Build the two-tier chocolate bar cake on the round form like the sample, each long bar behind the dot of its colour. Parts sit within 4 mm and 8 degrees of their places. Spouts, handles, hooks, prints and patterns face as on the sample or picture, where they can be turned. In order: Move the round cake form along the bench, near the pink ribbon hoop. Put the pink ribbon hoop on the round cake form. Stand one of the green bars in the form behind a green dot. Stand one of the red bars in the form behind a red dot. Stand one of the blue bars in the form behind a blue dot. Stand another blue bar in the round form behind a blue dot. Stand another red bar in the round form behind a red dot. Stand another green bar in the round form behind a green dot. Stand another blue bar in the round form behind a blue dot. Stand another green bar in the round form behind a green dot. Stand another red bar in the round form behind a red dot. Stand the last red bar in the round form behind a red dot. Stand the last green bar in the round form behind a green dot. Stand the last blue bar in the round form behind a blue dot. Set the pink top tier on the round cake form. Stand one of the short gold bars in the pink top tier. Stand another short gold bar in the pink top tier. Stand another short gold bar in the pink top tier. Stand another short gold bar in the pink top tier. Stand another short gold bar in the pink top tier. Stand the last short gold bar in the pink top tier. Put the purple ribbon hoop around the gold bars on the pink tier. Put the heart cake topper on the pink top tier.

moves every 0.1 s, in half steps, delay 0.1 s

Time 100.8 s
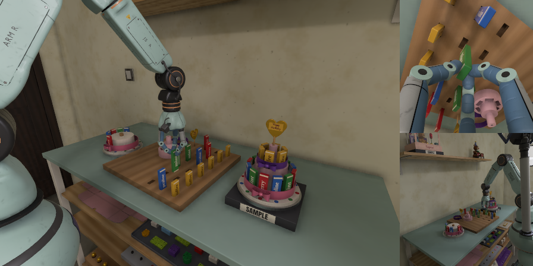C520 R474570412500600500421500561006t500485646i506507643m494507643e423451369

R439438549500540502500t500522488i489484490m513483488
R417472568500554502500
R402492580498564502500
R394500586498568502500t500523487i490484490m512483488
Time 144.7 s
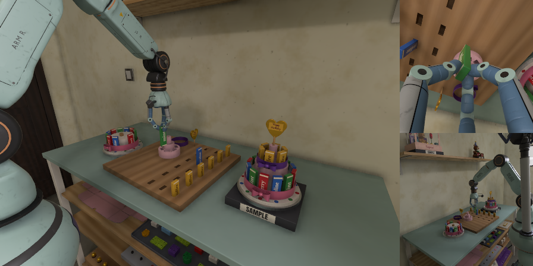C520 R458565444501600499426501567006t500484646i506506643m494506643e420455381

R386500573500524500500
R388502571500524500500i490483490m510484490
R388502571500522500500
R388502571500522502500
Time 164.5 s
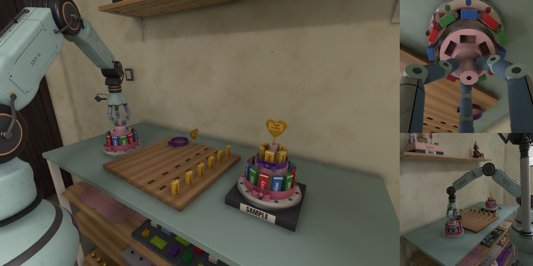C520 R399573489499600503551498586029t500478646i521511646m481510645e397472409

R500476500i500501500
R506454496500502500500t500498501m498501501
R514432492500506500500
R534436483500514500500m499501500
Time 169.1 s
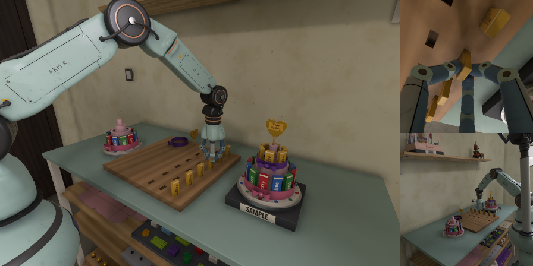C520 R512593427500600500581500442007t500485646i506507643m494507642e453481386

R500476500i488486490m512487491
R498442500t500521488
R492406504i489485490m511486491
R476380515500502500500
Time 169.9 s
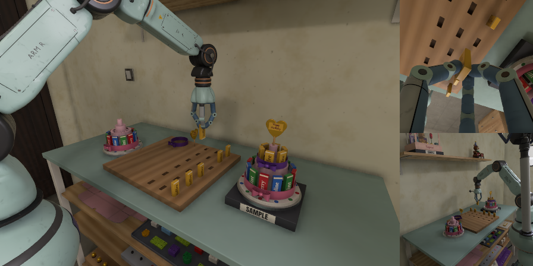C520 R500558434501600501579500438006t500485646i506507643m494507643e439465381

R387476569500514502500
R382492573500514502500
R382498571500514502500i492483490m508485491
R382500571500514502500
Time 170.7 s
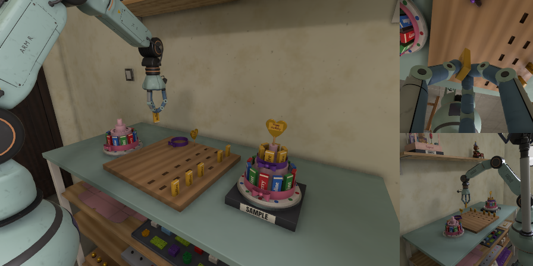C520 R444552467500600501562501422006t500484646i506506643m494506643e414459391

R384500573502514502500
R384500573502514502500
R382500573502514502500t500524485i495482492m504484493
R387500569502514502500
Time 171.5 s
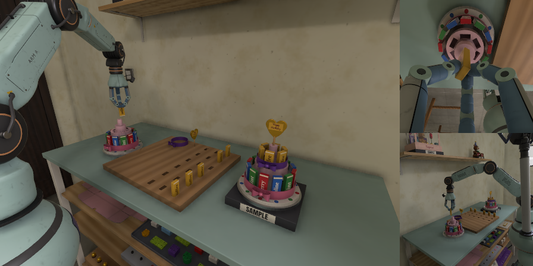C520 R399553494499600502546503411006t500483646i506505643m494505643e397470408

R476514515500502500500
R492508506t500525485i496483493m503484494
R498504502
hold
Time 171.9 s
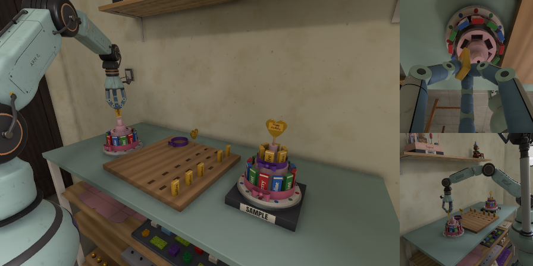C520 R396555496499600502545503411006t500483646i507505643m494505643e395472410

hold
R500504500
R500514500498500500500
R500536500496498500500t500526484
R498556500496496500500
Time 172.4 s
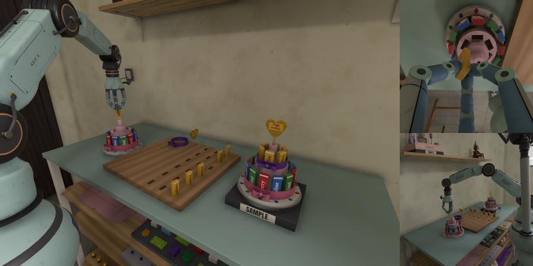C520 R396558496499600501545502411006t500483646i507505643m494505643e395474411

R498562500496498500500
R500554500498498500500
R500542498
R500524498
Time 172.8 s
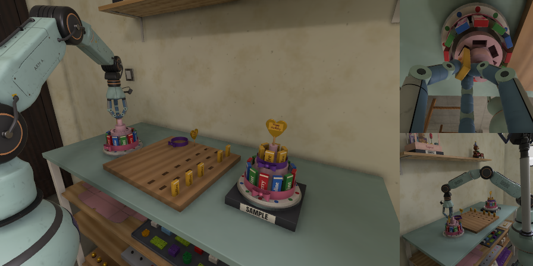C520 R395569496499600499547500412006t500483646i507505643m494505643e395478414

R500514500
R500510500
R500506500
hold
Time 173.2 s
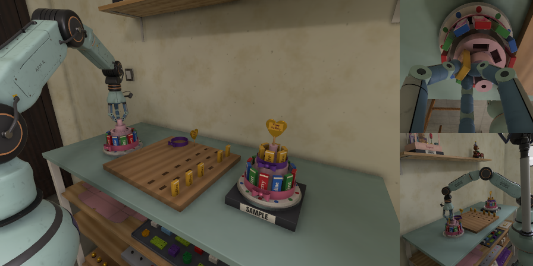C520 R395573496499600499547500412006t500483646i507505643m493505643e396479415

hold
Rt500514493i496494497m503495497
Rt500500501i499500500m501500500
Rt500498500i502501500m498501500
Rt500496500i504501500m496501500
Rt500497499i504501500m496501500
hold
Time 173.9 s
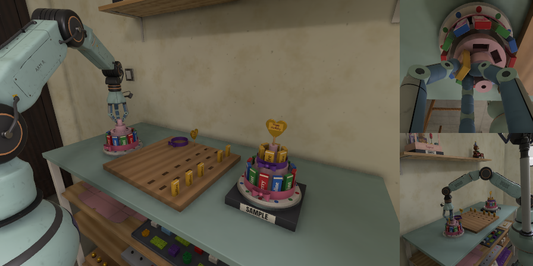C520 R395573496499600499547500412012t500480647i508507644m492507643e396479415

Ri504502501m496502501
Ri506502502m495502502
R502490500t500497500i509504502m491504502
R504474498i508503502
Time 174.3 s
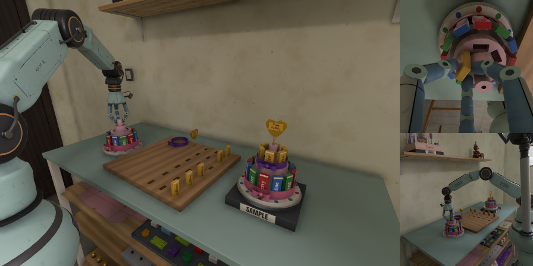C520 R395573496499600499547500412019t500479646i513509645m487509644e396479415

R514452490m494503501
R528430477500496500500
R547432461500494500500t500499500i502501500
R567462447500492500500
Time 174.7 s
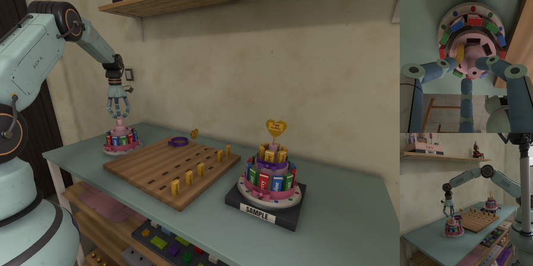C520 R400561492499600500549500413032t500476646i520512647m479512646e398471408

R585486432498490500500
R600496422498488500500
R606498416500486500500
R608500412500486500500
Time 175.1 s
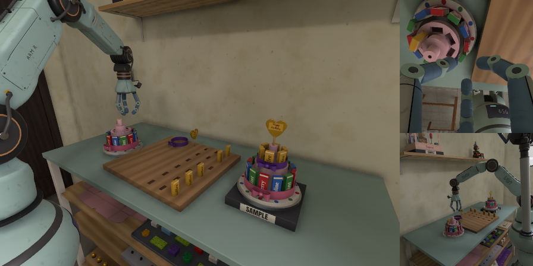C520 R417558479499600499555500416034t500475646i522512646m479513646e404464400

R608500412500488500500
R610500414500488498500
R608500416500486498500
R608500414498486498500
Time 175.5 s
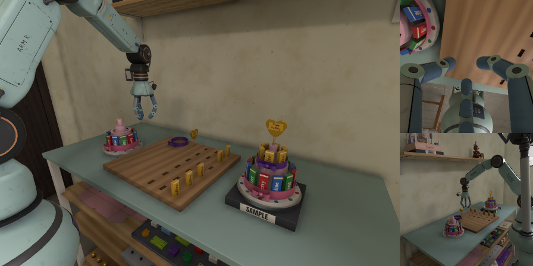C520 R441558460499600500563501422034t500475646i522512646m479513646e413457388

R608500414498488498500
R610500414500486498500
R610502414500486498500
R610504414498486498500
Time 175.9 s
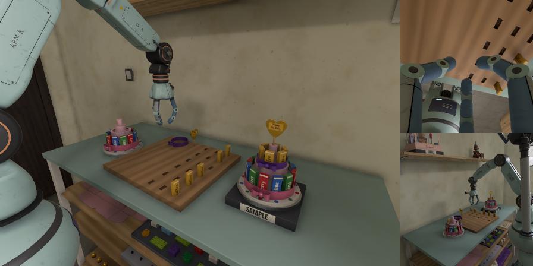C520 R468558439499600500572501430034t500475646i522512646m479513646e423454377

R606520416498488500500
R600546422500488500500
R588574430500488498500
R569590446500492498500
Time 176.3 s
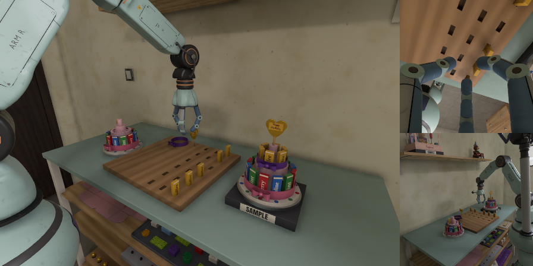C520 R491565420499600500578501437034t500475646i522512646m479513646e435459375

R547588463500494498500
R528570477
R514544490
R504518496
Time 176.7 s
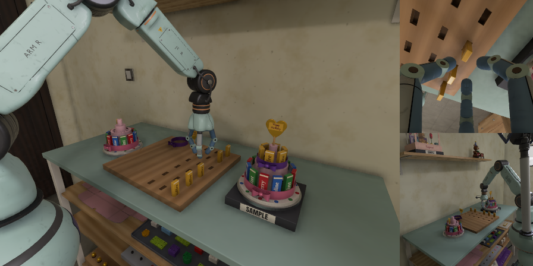C520 R501581413499600500580501440034t500475646i522512646m479513646e443465376

R500504500
hold
hold
hold
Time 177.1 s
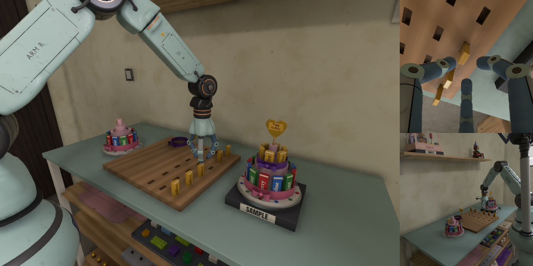C520 R501584413500600500580500440034t500475646i522512646m479513646e444466377

R500508500500498500500
R500516500m499500500
R500530500500496500500t500505499i493496498m506496498
R500538502t500502500i498499500m502499500
R500534502t500506498i491495497m508495497
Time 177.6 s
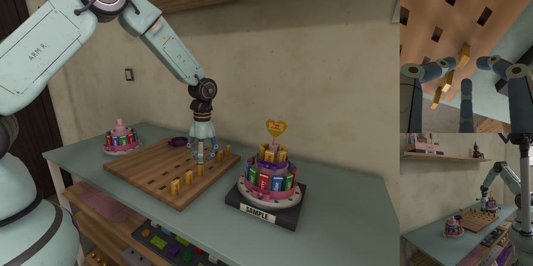C520 R501588413500600500582500442028t500477646i519511646m481511645e446469378

R500520500t500503501i498499501m501499501
R500508500i498499501m501499501
Rt500502501i499499502m501500502
R500500500t500504500i497498500m502499501
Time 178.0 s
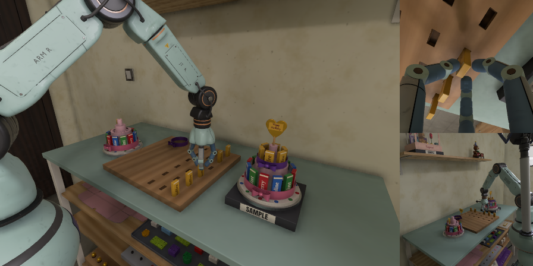C520 R501592413500600500582500442022t500481646i516509646m484509646e447470379

Rt500505500i496498500m503498500
Rt500500501i499500500m504497500
Rt500503498i496497498m504497498
Rt500512494i486491492m514492492
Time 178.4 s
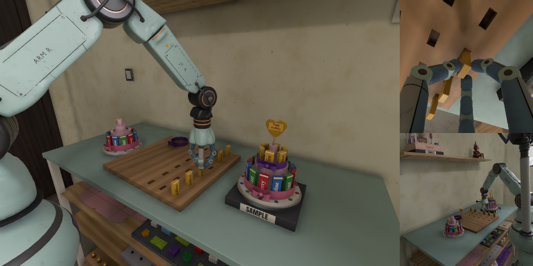C520 R501592413500600500582500442018t500483647i514509647m486509647e447470379

Rt500520489i478486484m521488485
Rt500522488i479485484m520486485
Rt500523487i485485487m514487489
R500492500i486485488m513487490
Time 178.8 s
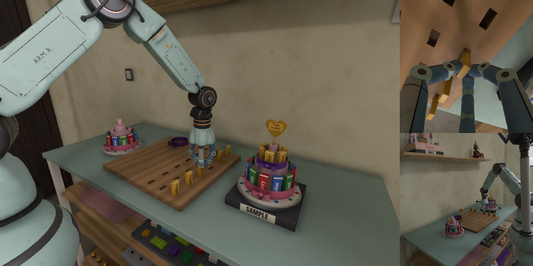C520 R501592413500600500582500442006t500484646i506507643m494506643e447470379

R500476500t500521488m513486490
R498442502i487484488m512486490
R492408506498498500500
R478384514498496500500
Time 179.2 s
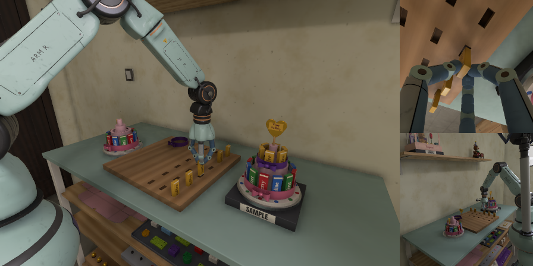C520 R501583414500600500582500442006t500484646i506506643m494506643e442464376

R463372527500494500500t500522488i488483489m511485490
R439380543500490500500
R419402558500488502500
R404440570500486502500t500523487i489483488m510485490
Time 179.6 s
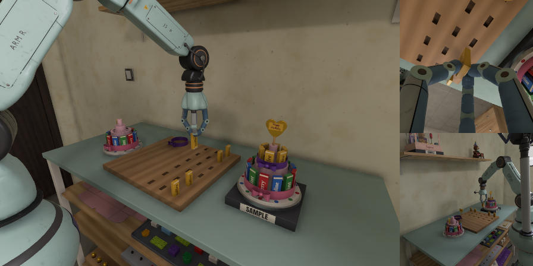C520 R493560419501600500584500446006t500484646i506506643m494506643e431456373

R394474576500484502500
R388492581500482502500i489482489m509485491
R386498581500482502500
R388500581500482504500
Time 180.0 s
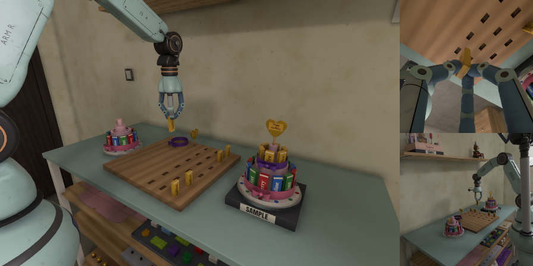C520 R466551437500600500591500459006t500484646i506506644m494506643e417451375

R386502583500482504500t500523486i491482489m508484491
R386502583502482502500
R386502583502482502500t500524486i491481489m507484492
R388502581502484502500
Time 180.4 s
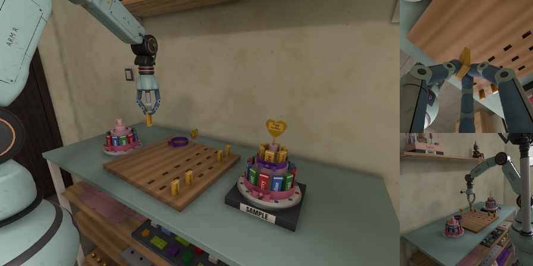C520 R444551453499600500595501470006t500484646i506506644m494506643e412452381

R386502583502484502500i492481490m506484493
R386500583500482502500
R388502581500482504500
R392502576502484504500
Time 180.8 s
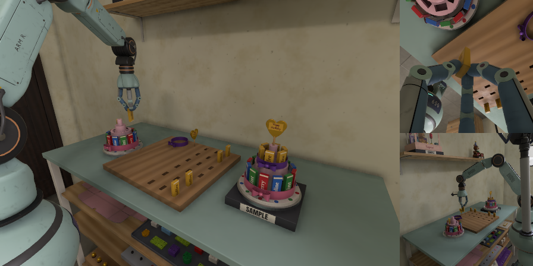C520 R416551472499600499599501484006t500484646i506505644m494505644e402459394

R404502570502486502500
R419506558502488502500t500525485i493481490m504484493
R437512543502490502500
R463514529502494502500
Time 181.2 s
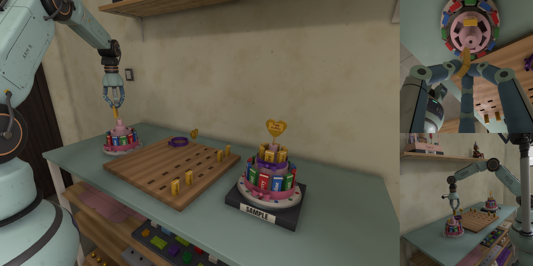C520 R396552486498600500600502494006t500484646i506505644m494505644e395466404

R480512514500496500500
R492508506
hold
R500500500502500502500
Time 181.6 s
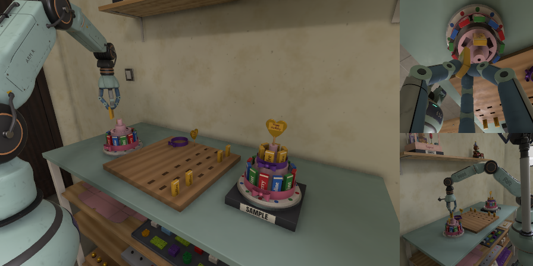C520 R391554489498600500600502497006t500484646i506505644m494505644e394468406

hold
hold
hold
R500508500
